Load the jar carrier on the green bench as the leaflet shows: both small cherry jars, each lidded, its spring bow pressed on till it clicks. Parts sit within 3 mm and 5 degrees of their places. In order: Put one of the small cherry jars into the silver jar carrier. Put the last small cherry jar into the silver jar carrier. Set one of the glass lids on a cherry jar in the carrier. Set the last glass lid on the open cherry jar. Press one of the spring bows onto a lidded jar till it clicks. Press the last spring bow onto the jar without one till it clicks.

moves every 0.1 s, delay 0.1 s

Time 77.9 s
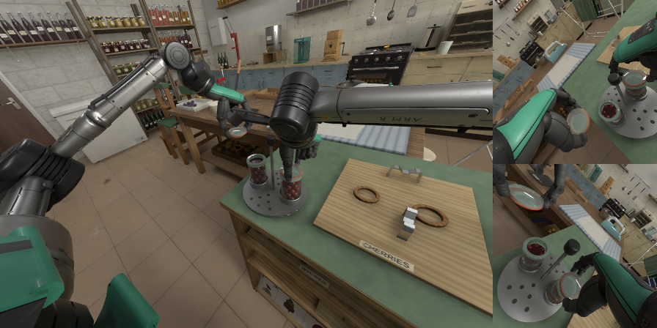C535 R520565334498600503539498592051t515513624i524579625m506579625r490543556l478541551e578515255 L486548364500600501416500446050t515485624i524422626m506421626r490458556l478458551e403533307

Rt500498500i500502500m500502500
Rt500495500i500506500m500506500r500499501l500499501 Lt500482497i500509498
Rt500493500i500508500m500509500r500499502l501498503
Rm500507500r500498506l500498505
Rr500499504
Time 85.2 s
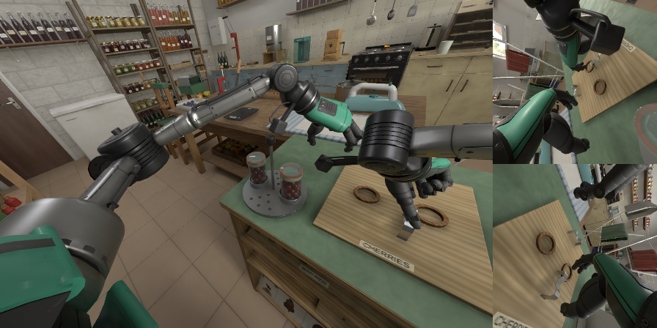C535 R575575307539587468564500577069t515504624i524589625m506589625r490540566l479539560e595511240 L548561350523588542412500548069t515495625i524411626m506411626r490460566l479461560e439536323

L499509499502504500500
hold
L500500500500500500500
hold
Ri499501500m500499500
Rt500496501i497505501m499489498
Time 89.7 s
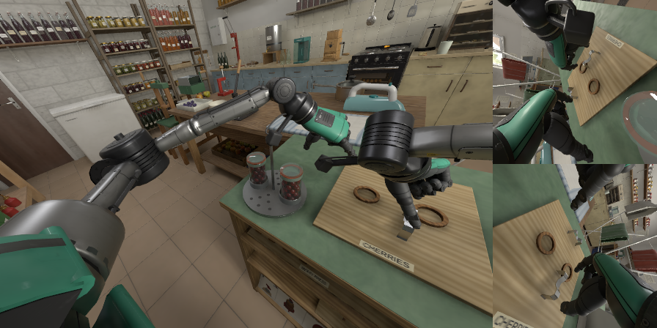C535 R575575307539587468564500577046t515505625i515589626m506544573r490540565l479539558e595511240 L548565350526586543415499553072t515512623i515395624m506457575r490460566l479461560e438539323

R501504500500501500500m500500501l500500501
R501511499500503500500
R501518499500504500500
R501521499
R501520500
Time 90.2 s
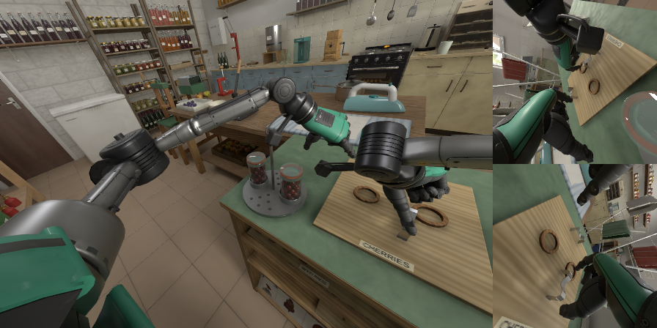C535 R575580306537587466567500575051t515501624i515592625m506544574r490540566l479539560e595513242 L548565350526586543415499553072t515512623i515395624m506457575r490460566l479461560e438539323

R500516500
R499510500
hold
hold
R500499499
hold
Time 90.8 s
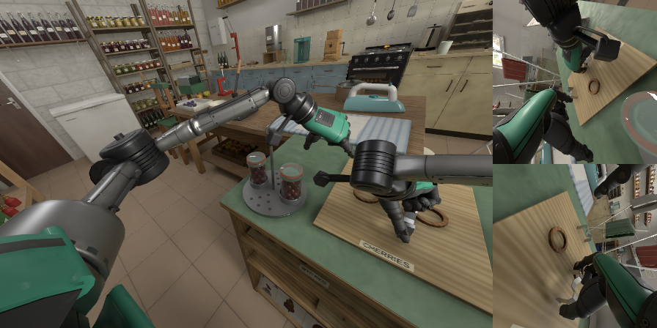C535 R575586306537587466567500575051t515501624i515592625m506544574r490540566l479539560e595516243 L548565350526586543415499553072t515512623i515395624m506457575r490460566l479461560e438539323

hold
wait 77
Rt500505500i500495500 Lt500489502i500504502
Li500510502
Rt500505500i500495500 Li500512501
Rt500505500i500495500 Lt500495500i500503500
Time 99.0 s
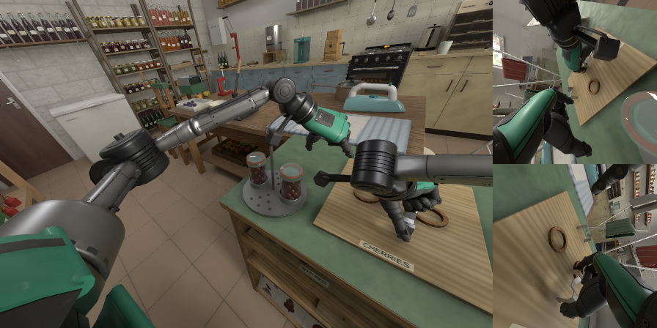C535 R575586306537587467567500575045t515505624i515588625m506544574r490540566l479539560e595516243 L548565350526586543415499553058t515503624i515403626m506457575r490460566l479461560e438539323

Rt500505500i500495500 Lt500497500
Rt499500500i500499500 Li500501499
Rt500513500i501486500m500500499r500500498l500500499 Lt500493501i500508501m500500499r500500499l500500499
Rt502529496i503471496m500500497r500500497l500500497 Lt500499500i500501500m500499500
Rt503542491i504460490 Lt500497500i500503500
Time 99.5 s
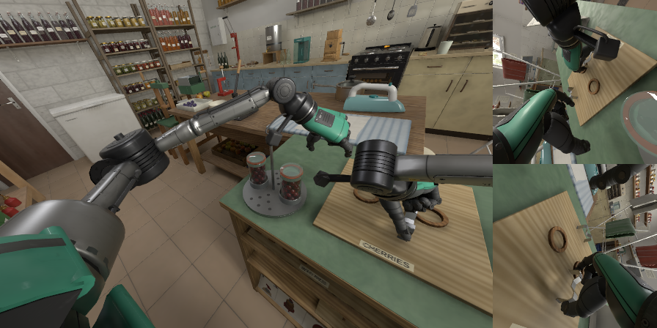C535 R575586306537587467567500575041t515508624i515584625m506544574r490540566l479539559e595516243 L548565350526586543415499553049t515497625i515409626m506457574r490460566l479461559e438539323

Rm500500497r500500497l501500497 Lt500489500i500511500m500500498r500500498l500499498
R500495500t503542490i504459489m500500497r500500497l501501497 L504500499t500501500i500499500m500501500r500500501l500500501
R502485499500499500500m500500497 L513500498t500504500i500496500r500500501
R508476496500493500500m500500497r500500497l500500498 L525500496t500508499i500493499m500500501
R518474489500484500500m500500497r499500497l500500498 L537501494
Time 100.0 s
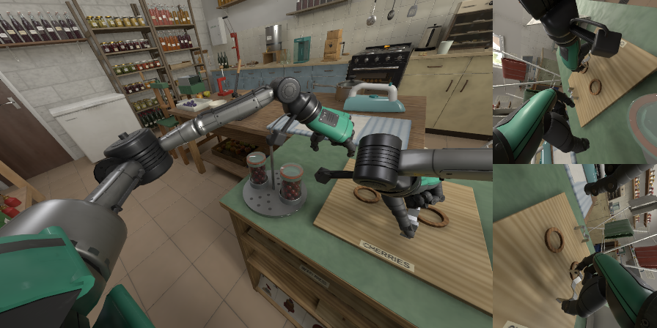C535 R576582306538587467565500576039t514509625i515584625m506544569r491540561l479540555e595515242 L551565349526587543415500553049t515496625i515409626m506457574r490460566l478461560e440539324

R527476483500475500500 L545502492500500500500e541496502
R531480479500471501500t504541490m500500497r500501497l500501498 L551502491e546495499
R532483478500469501500 L553501492e548496495
R533484478501468500500t505541490m500500497 L553501492e551497492
R533485479500469500500m500501498r499501499l500501499 L553502492e552497487
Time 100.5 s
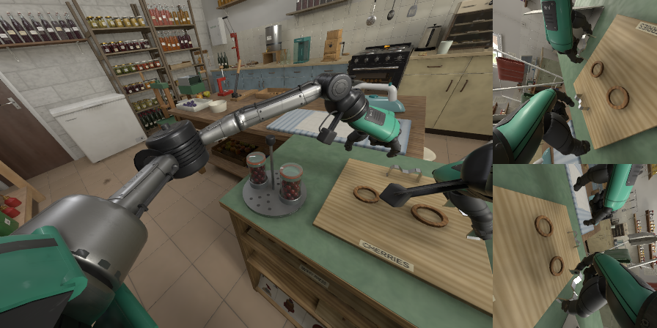C535 R590571298548587488524500597039t515509625i515584625m506544565r490541557l479541552e609511217 L575566346526587542415499553052t515499624i515408625m506457574r490460566l478461560e461538324

R531486480500471501500 L553503492e553498483
R527486483500475501500 L549505493e549499479
R521491486500481500500r500502499 L541514494e542504479
R514493492501487499500 L529518496e529506483
R506498497500494500500 L513522498500500499500e513509492
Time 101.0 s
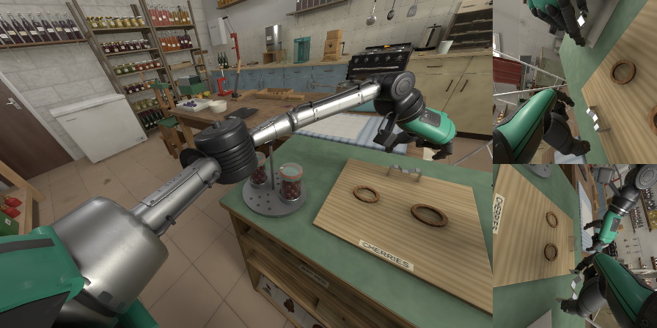C535 R604565291549586510481499598040t516509625i515584625m506545563r490542556l478541551e616520185 L599570343526587542415499553052t515499624i515408625m506457574r490460566l478461560e487537316

L503517500
L499508501
hold
hold
hold
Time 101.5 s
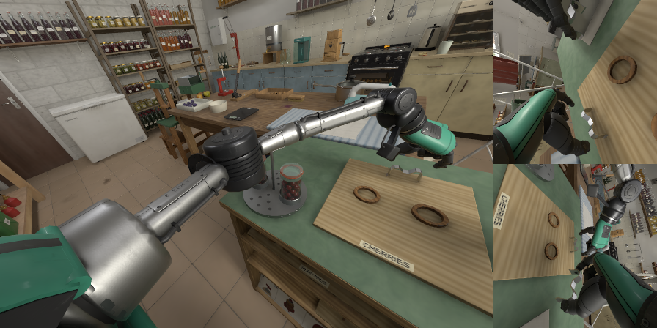C535 R605565290549587512478499598040t516509625i515584625m506545563r490543556l478541551e616521182 L601576343526587542415500553052t515499624i515408625m506457574r490460566l478461560e490540313

hold
hold
L499500500
hold
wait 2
Rt502541489 L499510503500498500500
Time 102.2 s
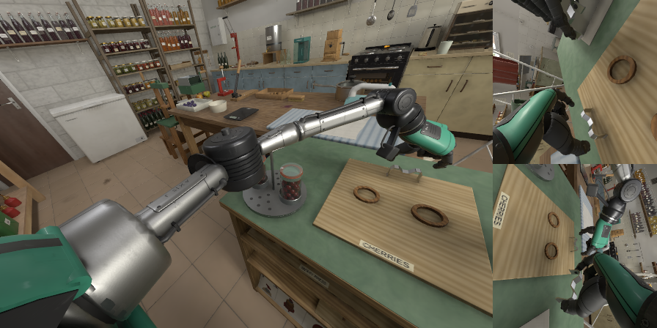C535 R605565290549587512478499598040t516509625i515584625m506545563r490543556l478541551e616521182 L601576343526587542415500553052t515499624i515408625m506457574r490460566l478461560e490540313

L498520505500497500500
L498525504
L499521501
L500513500501500499500
hold
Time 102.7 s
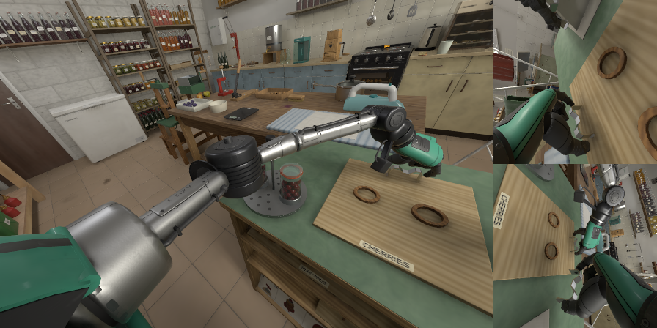C535 R605565290549587511478499598040t515509624i515584625m506545563r490543556l478541551e616521182 L600585344525587543414500551052t515499624i515408625m506457574r490460566l478461560e490544313

hold
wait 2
Lt500496500i500504500
Lt500494500i500506500
Lt500494500i500506500
Lt500494500i500506500
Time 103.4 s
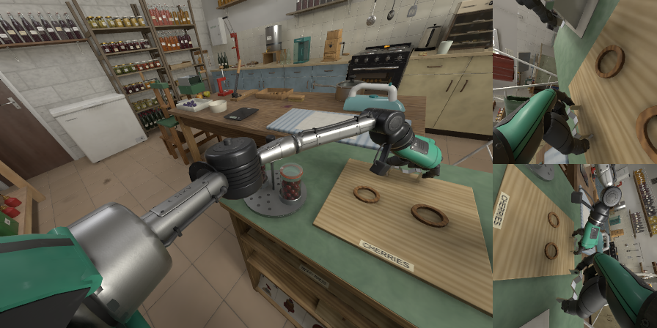C535 R605565290549587512478499598040t515509624i515584625m506545563r490543556l478541551e616521182 L601586345526586543414500551045t515495624i515412625m506457574r490460566l478461560e489545314

Lt500495500i500506500
Lt500492500i500508500r500500499l501500499
Lt501476498i502523498m500500497r500500497l501499498
Lt503462493i504536493l501500497
L500498500t503458491i504540490m500500497r500500497
L500489500t503458490i504541489m500500497r500500497l500500497
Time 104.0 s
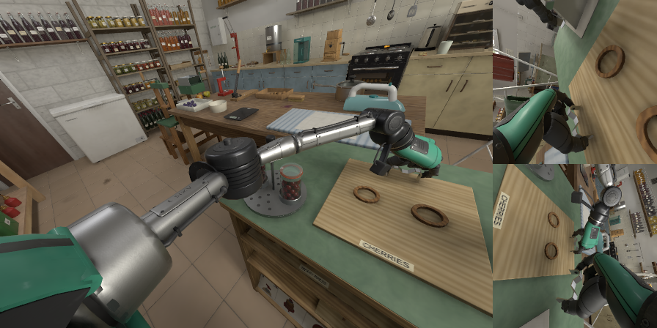C535 R605565290549587512478499598040t515509624i515584625m506545563r490543556l478541551e616521182 L601586345526586543414500551040t515491624i516416625m506456571r490460564l479461558e489545314

L500478500m500500497r500500497
L500466500m500500497r500500497l501499498
L500459500m500500497r500500497l501499498
L500454499e504475499
L500454500m500500497r500499497l500500498
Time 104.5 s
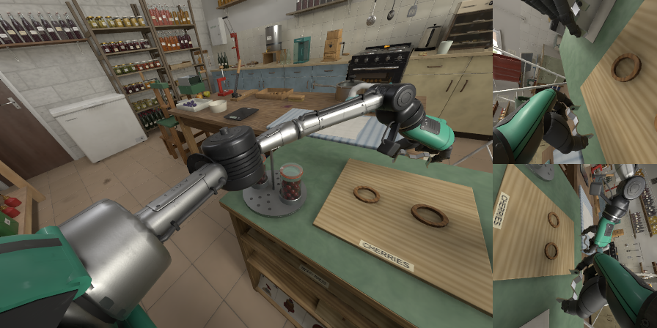C535 R605565290549587512478499598040t515509624i515584625m506545563r490543556l478541551e616521182 L601571345526586543414500551040t515491625i514416625m506456567r490460560l479460554e490540314

L500453500
L498454499m500500497l500499498
L486459497
L472468495500501501500m500499498r499499499l500499499
R499499500 L458482493e455495523
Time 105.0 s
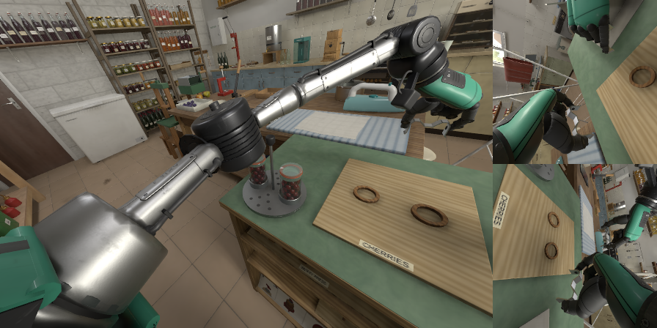C535 R605565290549587512478499598040t515509624i515584625m506545563r490543556l478541551e616521182 L597549344526586543414500551040t515491625i514416625m506456563r490459557l479459552e490528313

L449495490499502500500e445501525
L445502489r500498499l500499499
L444502488499502500500
L444503487499502501500
L445503488499502501500
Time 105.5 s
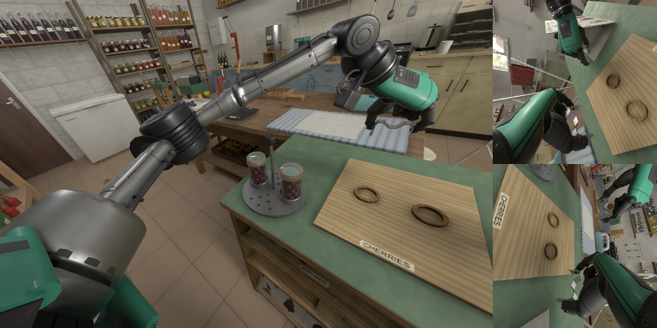C535 R605565290549587512478499598040t515509624i515584625m506545563r490543556l478541551e616521182 L572546338528586543416501554040t515491625i514416625m506455563r490457556l478458551e464529323

L445503488499502501500
L444504488499502501500e446505497
L444504488499502501500e446503493
L445503488499502501500
L445503488499502501500t502459489
